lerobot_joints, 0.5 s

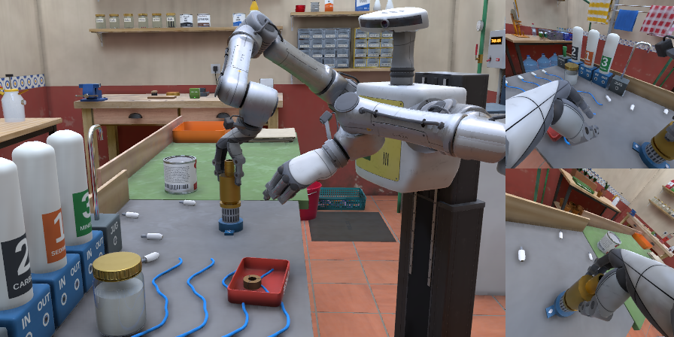R joints 124 25 -112 86 -71 91 -36, 555 -10 139, 0 0 -100, 28 -96 0, 46, tips 14 20 134, 27 82 135, 7 82 135, -11 46 60. L joints 49 86 -36 139 -126 62 -62, 518 203 151, 32 -62 -72, -89 -45 0, 7, tips 16 -34 134, 17 -68 135, 7 -47 80, -11 -43 72. Torso joints 666. Base. Camera 901 1162 457, -32 -92 -23, -94 33 -1
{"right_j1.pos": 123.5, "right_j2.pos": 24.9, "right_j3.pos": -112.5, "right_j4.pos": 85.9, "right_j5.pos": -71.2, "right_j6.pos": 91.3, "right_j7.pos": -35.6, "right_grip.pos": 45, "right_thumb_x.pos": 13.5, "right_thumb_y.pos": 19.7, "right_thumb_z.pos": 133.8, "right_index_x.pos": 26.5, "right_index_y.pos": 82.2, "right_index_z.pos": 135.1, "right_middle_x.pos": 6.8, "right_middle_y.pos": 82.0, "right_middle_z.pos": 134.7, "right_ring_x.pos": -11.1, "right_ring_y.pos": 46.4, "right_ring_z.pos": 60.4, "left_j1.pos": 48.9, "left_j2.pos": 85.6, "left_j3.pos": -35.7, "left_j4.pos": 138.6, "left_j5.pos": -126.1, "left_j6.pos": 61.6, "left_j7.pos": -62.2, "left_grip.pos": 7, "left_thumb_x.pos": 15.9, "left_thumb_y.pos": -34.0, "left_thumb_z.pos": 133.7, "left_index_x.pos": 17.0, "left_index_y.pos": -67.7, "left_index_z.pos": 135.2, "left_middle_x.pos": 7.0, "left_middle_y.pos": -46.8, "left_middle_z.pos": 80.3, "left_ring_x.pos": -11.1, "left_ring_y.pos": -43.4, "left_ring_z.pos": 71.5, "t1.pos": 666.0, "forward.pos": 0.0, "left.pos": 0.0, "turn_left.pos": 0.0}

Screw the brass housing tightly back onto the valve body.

{"right_j1.pos": 115.7, "right_j2.pos": 22.1, "right_j3.pos": -117.8, "right_j4.pos": 66.2, "right_j5.pos": -41.0, "right_j6.pos": 103.2, "right_j7.pos": 5.2, "right_grip.pos": 30, "right_thumb_x.pos": 16.5, "right_thumb_y.pos": 63.5, "right_thumb_z.pos": 117.9, "right_index_x.pos": 24.1, "right_index_y.pos": 60.1, "right_index_z.pos": 130.1, "right_middle_x.pos": 6.5, "right_middle_y.pos": 61.8, "right_middle_z.pos": 128.6, "right_ring_x.pos": -11.1, "right_ring_y.pos": 45.8, "right_ring_z.pos": 61.1, "left_j1.pos": 48.8, "left_j2.pos": 85.6, "left_j3.pos": -35.7, "left_j4.pos": 138.8, "left_j5.pos": -126.2, "left_j6.pos": 61.7, "left_j7.pos": -62.1, "left_grip.pos": 7, "left_thumb_x.pos": 16.0, "left_thumb_y.pos": -33.8, "left_thumb_z.pos": 133.8, "left_index_x.pos": 16.9, "left_index_y.pos": -67.1, "left_index_z.pos": 135.1, "left_middle_x.pos": 7.0, "left_middle_y.pos": -46.8, "left_middle_z.pos": 80.4, "left_ring_x.pos": -11.1, "left_ring_y.pos": -43.4, "left_ring_z.pos": 71.6, "t1.pos": 666.5, "forward.pos": 0.0, "left.pos": 0.0, "turn_left.pos": 0.0}
